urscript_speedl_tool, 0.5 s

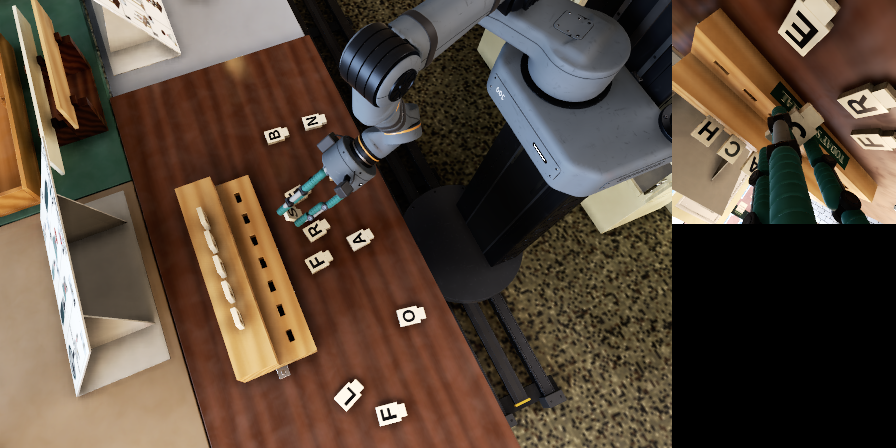R -87 925 403, -72 61 -34, 55 79 26, 42. Base. Camera 1013, 1 93 37, 100 -1 0

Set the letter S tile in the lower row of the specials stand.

speedl(in_tool([0.131, -0.073, 0.069, 0.68, 0.05, 0.01]), a=5)
rq_move(183)
set_base([0.000, 0.000, 0.000])
